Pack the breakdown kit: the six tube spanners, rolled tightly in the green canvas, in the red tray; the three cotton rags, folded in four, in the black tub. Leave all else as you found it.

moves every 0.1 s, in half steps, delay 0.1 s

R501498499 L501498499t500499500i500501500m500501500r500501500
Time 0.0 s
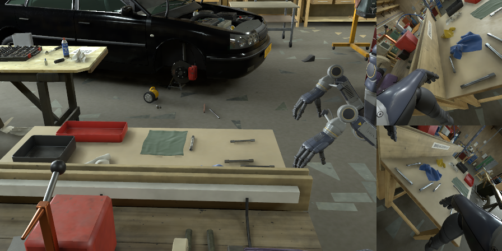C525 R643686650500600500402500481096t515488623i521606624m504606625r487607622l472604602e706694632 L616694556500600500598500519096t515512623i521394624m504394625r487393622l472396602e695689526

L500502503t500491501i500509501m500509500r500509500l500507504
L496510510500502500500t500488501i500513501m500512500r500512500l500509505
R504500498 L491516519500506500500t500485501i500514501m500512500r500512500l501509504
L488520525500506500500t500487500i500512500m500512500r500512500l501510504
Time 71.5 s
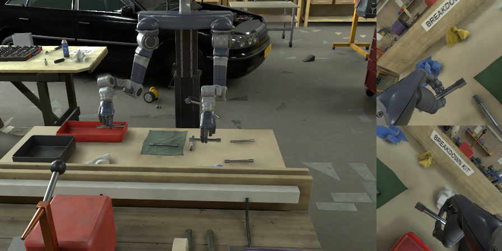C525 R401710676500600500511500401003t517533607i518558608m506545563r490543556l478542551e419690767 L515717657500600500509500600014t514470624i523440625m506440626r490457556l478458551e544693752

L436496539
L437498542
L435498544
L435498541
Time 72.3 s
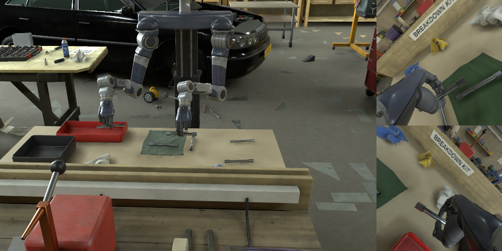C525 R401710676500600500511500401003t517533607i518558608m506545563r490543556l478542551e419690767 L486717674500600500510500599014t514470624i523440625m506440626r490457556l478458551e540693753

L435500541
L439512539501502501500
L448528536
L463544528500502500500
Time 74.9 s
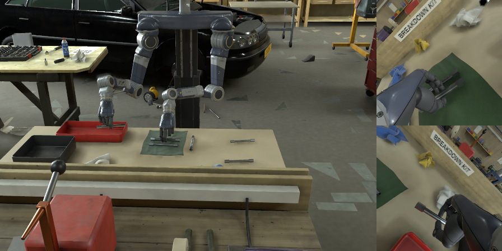C525 R401710676500600500511500401003t517533607i518558608m506545563r490543556l478542551e419690767 L468732686500600500512500599014t515470624i524440626m506440626r490457556l478458551e538693754

L503506500
L501504501
L501504501m500505498
L501502501
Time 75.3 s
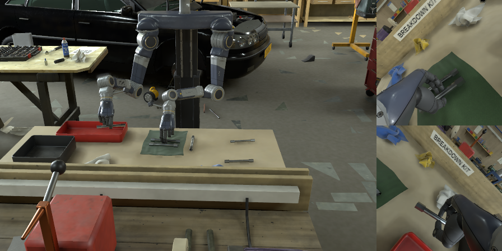C525 R401710676500600500511500401003t517533607i518558608m506545563r490543556l478542551e419690767 L468734685500600500512500599014t515470625i524440625m506441625r490457556l478458551e538693754

L501500501
hold
hold
Lt500491498i499503500m500504499
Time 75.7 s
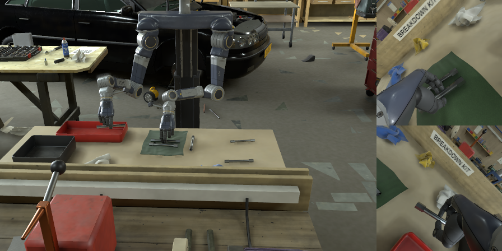C525 R401710676500600500511500401003t517533607i518558608m506545563r490543556l478542551e419690767 L468734685500600500512500599014t515470625i524440625m506441625r490457556l478458551e538693754

Lt500497500i500501500m500501500
Lt500501500i500499500m500499500
Lt500502500i500498500m500498500
L501500501t500503499i500497499m500497499
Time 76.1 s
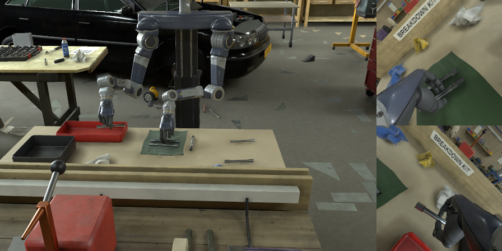C525 R401710676500600500511500401003t517533607i518558608m506545563r490543556l478542551e419690767 L468734685500600500512500599018t515472625i524438625m506439626r490457556l478458551e538693754

Li500497500
Lt500501500i500498500m500498500
hold
Lm500499500
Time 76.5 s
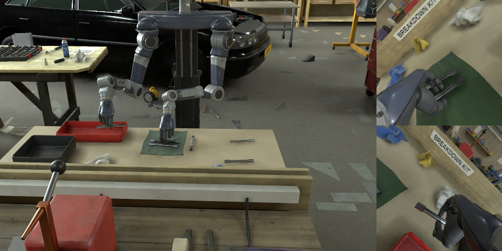C525 R401710676500600500511500401003t517533607i518558608m506545563r490543556l478542551e419690767 L467734685500600500512500599022t515474625i524436625m506437625r490457556l478458551e538693754

Lm500499500
hold
hold
L501492501
L503488500
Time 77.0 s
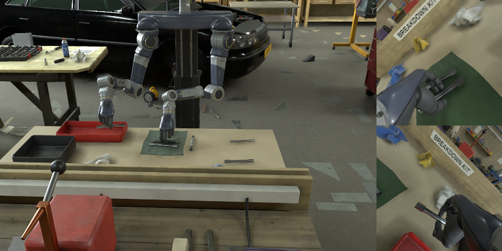C525 R401710676500600500511500401003t517533607i518558608m506545563r490543556l478542551e419690767 L468734685500600500512500599022t515473625i524436625m506436625r490457556l478458551e538693754

L503482500m500498500r500501502l500501501
L503480503t500499500m500499500r500503503l501503503
L503478503i500499500r500502506l501502505
L501478501t500499500r500501504
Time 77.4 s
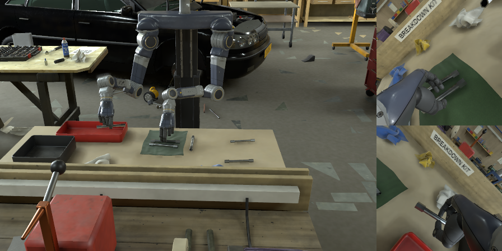C525 R401710676500600500511500401003t517533607i518558608m506545563r490543556l478542551e419690767 L468730685500600500512500599022t515473625i524436625m506435625r490459558l479461553e538693753

L501480501
L501482501r500500502l500500502
L503486503
Rt501505497 L503490503r500500502l500500502
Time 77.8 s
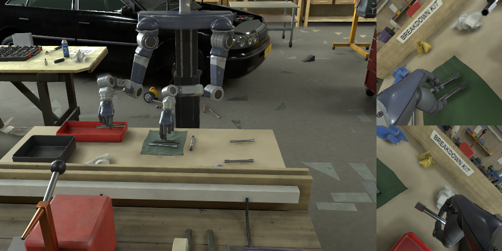C525 R401710676500600500511500401003t517533607i518558608m506545563r490543556l478542551e419690767 L468726685500600500512500599022t515472625i524435625m506435625r490460562l479461557e537692753

Lr500500502l500500502
L501498501r500500502
Lr500500502
L501498501
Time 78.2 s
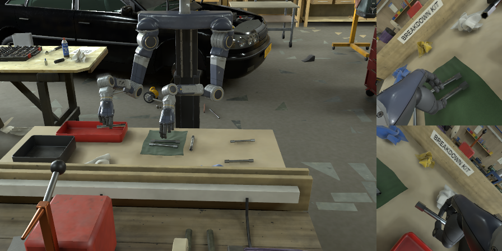C525 R401710676500600500511500401003t518533607i518558608m506545563r490543556l478542551e419690767 L468725685500600500512500599022t515472625i524435625m506435625r490460566l478461559e537692753

hold
Lt500504501i500494502m500503498
Lt500516502i498481503m499515486
Lt500529501i496470501m499523466
Lt500533497i493469496m500517460
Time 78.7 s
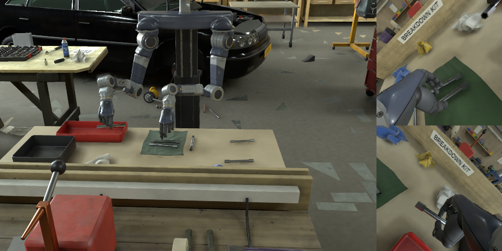C525 R401710676500600500511500401003t518533607i518558608m506545563r490543556l478542551e419690767 L468725685500600500512500599039t515488627i522415628m505451608r490460566l478461559e537692753

Lt500524496i494479495m501506469
Li495491497
Lm501500495
Lm500499496
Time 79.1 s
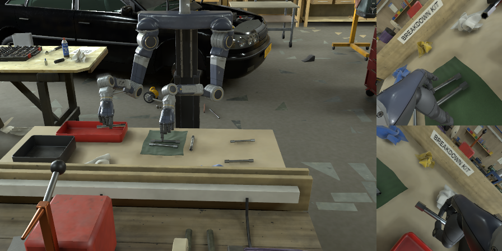C525 R401710676500600500511500401003t518533607i518558608m506545563r490543556l478542551e419690767 L468725685500600500512500599069t515511623i515396624m506457578r490460566l478461559e537692753

hold
R504498501 L507498498t500490501i500506501
R510498501 L522494491500498500500t500484501i500512502
R517496502 L537490480t500485498i500512501
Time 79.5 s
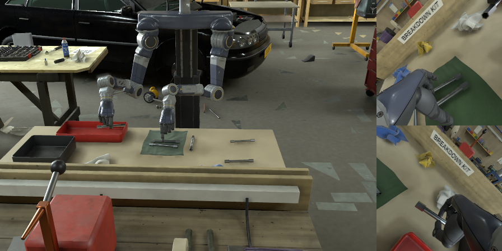C525 R401710676500600500511500401003t518533607i518558608m506545563r490543556l478542551e419690767 L469725684500600500512500599058t515502624i515402625m506456574r490460566l478461559e537692753

R524496503500502500500 L553486472500498500500t500489492i500512493
R530498503500504500500 L564482466500496500500t501488484i500511489
R531498504 L565480465t501490485i501512483
R528498505500502500500 L564482463500498500500t501489490i501510488
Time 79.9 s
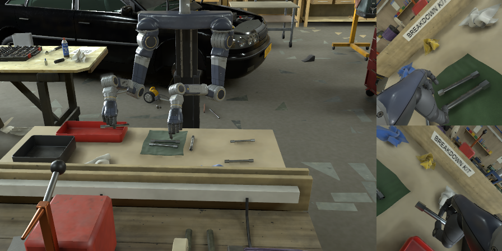C525 R407710676500600500509500400003t518533607i518558608m506545563r490543556l478542551e422691768 L482722677500600500510500600032t516486610i515419614m506456574r490460566l478461559e541693754

R530498503500504500500 L564484463500496500500t501489496i502510494
R530500503 L564484463t500494499i501509499
R530498503500502500500 L565482465500498500500t500498500i501505500
R530500503500504500500 L565482465500496500500i501504500
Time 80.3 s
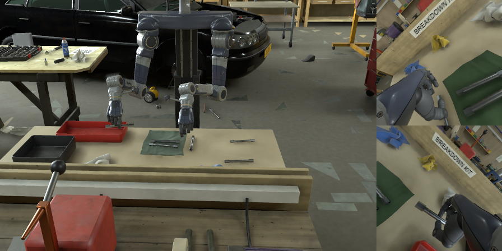C525 R413710676500600500507500400003t518533607i518558608m506545563r490543556l478542551e426692769 L496718669500600500508500600018t517477606i517431608m506456574r490460566l478461559e542693754

R533500503 L565484465i500502500
R537502504500502500500 L565488465499498499500t500497500
R544504505500504500500 L567494466499496499500t500499500
R553504505500506500500 L567498466500496500500t500497499i500504499m500500499r500500499
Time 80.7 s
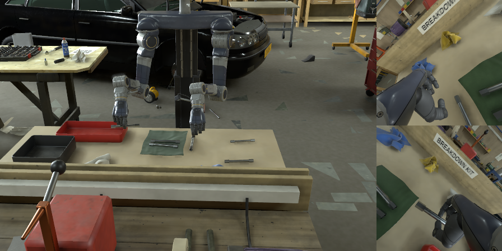C525 R421711677500600500504500400003t518533607i518558608m506545563r490543556l478542551e430693771 L510716660500600500505500600016t517475607i517432608m506456574r490460566l478461559e543693752

R557508506500506500500 L568502468500496500500t500499500i500501500m501500500r500500501
R560510506500506500500 L568504468t500498499i500502499m500500499r500500499
R561512507500506500500 L568504468500496500500t501499500i500499500m500500501r500500501
R563512506500506500500 L567504466
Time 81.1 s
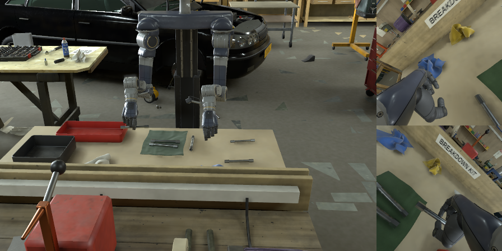C525 R434713678500600500499500400003t518533607i518558608m506545563r490543556l478542551e436694774 L525717653500600501503499600013t517473606i517434607m506457574r490460566l478461559e544692749

R561512507500506500500 L568506468500496500500
R561512507500506500500 L567506469
R560510506500506500500 L567506469497496500500
R560512506500506500500 L565504468497496500500
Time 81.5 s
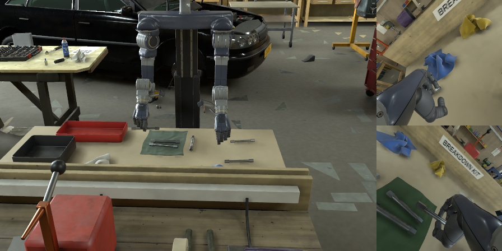C525 R447716679500600500495500400003t518533607i518558608m506545563r490543556l478542551e439695776 L539718645500600500500500600013t518473606i517433607m506457575r490460566l478461559e546691745

R560514506500506500500 L567506469500496500500
R558516508499506499500 L565508468500496500500
R557524506499506499500 L564518469
R553534505500506500500 L556528472499498499500
